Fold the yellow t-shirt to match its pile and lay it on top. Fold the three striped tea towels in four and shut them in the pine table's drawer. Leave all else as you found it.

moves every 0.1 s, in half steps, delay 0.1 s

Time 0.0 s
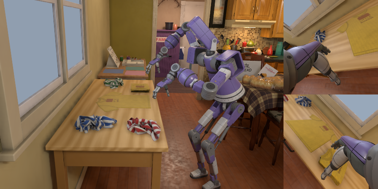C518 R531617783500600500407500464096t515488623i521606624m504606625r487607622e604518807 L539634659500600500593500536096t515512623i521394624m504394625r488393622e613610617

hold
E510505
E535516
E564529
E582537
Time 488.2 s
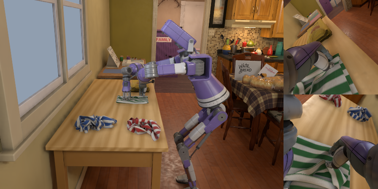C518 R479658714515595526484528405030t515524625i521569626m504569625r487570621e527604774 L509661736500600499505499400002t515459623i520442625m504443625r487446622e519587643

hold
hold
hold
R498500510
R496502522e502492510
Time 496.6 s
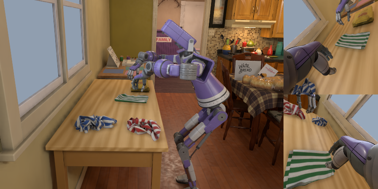C518 R489622733493599492434489425036t515522625i521572626m504572625r487573621e554592811 L501621652492599509569512428037t515479624i521427625m504427625r487427622e573572575

R514504482 L510500476
hold
hold
hold
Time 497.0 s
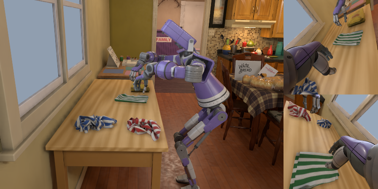C518 R492623730494599492437490423036t515521625i521572626m504573625r487574621e554593810 L503621648493599508565511425037t515479624i521427625m504427625r487427622e575573574

hold
hold
B500501500
B499504500
B499508500
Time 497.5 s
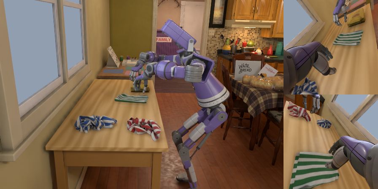C518 R492623730494599492437490423036t515521625i521572626m504573625r487574621e554593810 L503621647493599508565511425037t515479624i521427625m504427625r487427622e575573574

B499512500
B498516500
B497519500
B497522500
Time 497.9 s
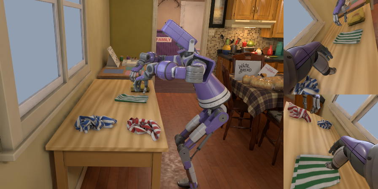C518 R492623724494599492437490423036t515521625i521572626m504573625r487574621e555593804 L503621641493599508565511425037t515479624i521427625m504427625r487427622e576573568

B497525499
B497528499
B497530500
B496532500
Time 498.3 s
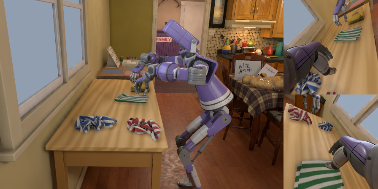C518 R494623713494599492437490423036t515521625i521572626m504573625r487574621e556593793 L505621630493599508565511425037t515479624i521427625m504427625r487427622e577573557

B495535500
B495537499
B495538500
R500500500 B495539500
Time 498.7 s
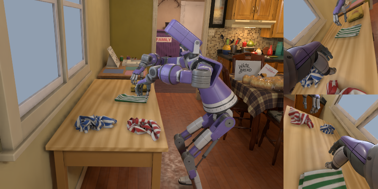C518 R496623698494599492437490423036t515521625i521572626m504573625r487574621e559593778 L507621616493599508565511425037t515479624i521427625m504427625r487427622e579573542

B495541500
B495541499
B495541499
B495542499
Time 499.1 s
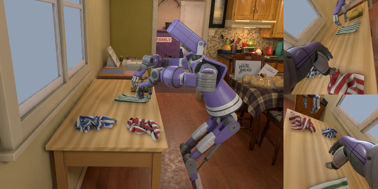C518 R499623681494599492436490423036t515521625i521572626m504573625r487574621e561592762 L509621599493599508565511425037t515479624i521427625m504427625r487427622e581573525

B495541500
B495540500
B495539500
B495539499
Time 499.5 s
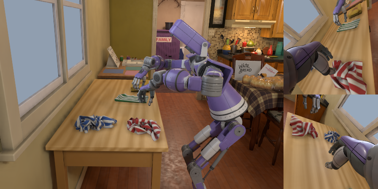C518 R501623665494599492436490424036t515521625i521572626m504573625r487574621e563592745 L511621582493599508565511424037t515479624i521427625m504427625r487427622e584573509

B496538499
B496536499
B496534500
B496532500
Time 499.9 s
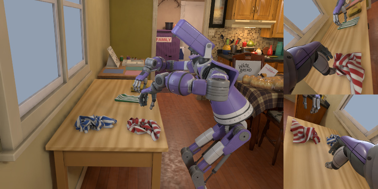C518 R503623650494599492436490424036t515521625i521572626m504573625r487574621e565592730 L513621568493599508564511424037t515479624i521427625m504427625r487427622e585573494

B496530500
B496527500
B497523500
B498520500
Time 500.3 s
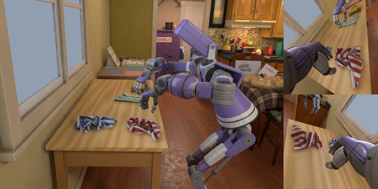C518 R504623639494599492436490424036t515521625i521572626m504573625r487574621e567592719 L515621556493599508564511424037t515479624i521427625m504427625r487427622e587573482

B498517499
B498514500
B499511500
B499507500
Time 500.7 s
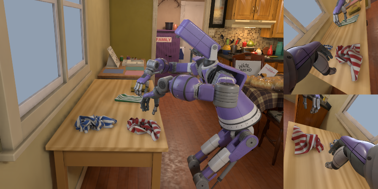C518 R505623633493599492436490424036t515521625i521572626m504573625r487574621e568592713 L516621550493599508564511424037t515479624i521427625m504427625r487427622e587573476

hold
hold
hold
hold
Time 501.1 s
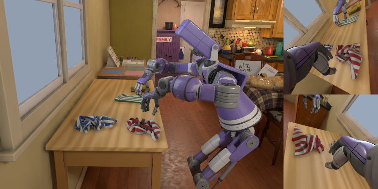C518 R505623632494599492436490424036t515521625i521572626m504573625r487574621e568592712 L516621550493599508564511424037t515479624i521427625m504427625r487427622e587573476

hold
L502504500500506500500t500501500r500499500
L506510500498512500500i500499500m500499500
L510522500498522498500
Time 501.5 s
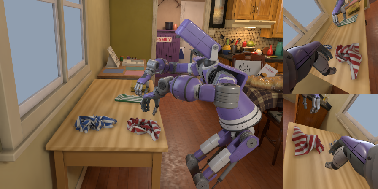C518 R505623632494599492436490424036t515521625i521572626m504573625r487574621e568592712 L516622550493599508561511422037t515479624i521427625m504427625r487427622e587573476

L512532500498528498500
L512542502498530498500
L512548502496530498500r500499500
L512554502496530498500
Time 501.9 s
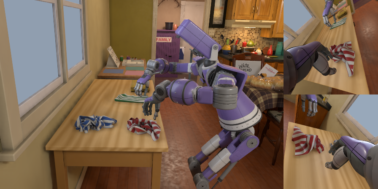C518 R505623632494599492436490424036t515521625i521572626m504573625r487574621e568592712 L519630550496600507544508411038t515480624i521426625m504426626r487426622e585575476

L510556500496528498500
L508560500496528498500
L510564502498528500500
L510574502498520500500e476514510
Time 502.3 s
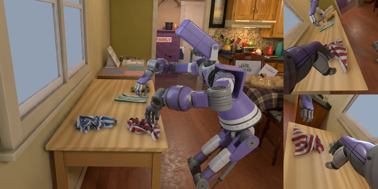C518 R505623632494599492436490424036t515521625i521572626m504573625r487574621e568592712 L521640550499600505527506404038t515480624i521426625m504426626r487425622e581577478

L508580502500512500500e478516510
L506570502500506500500
L504550502
L502526500498502500500
